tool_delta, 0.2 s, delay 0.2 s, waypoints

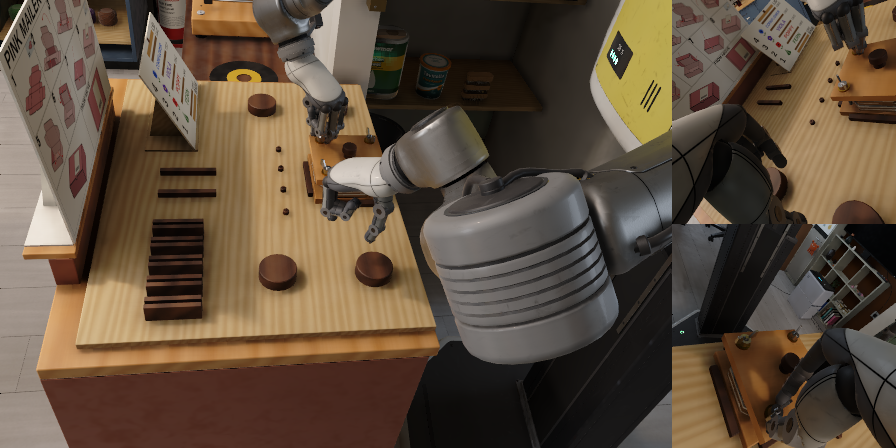R 45 645 915, 0 100 1, 73 1 -69, 5, tips 16 35 134, 17 65 135, 7 48 80, -10 43 71. L 92 609 643, 0 100 0, 85 0 -53, 33, tips 13 -17 135, 16 -84 135, 7 -47 80, -11 -44 71. Base. Camera 735, 8 69 72, 99 -11 0

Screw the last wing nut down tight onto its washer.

R500500500499500555496t501514496i502487496m500500496r499500497 L499500500501500500499t500500500i500500500m500500500r500500499 B500500500
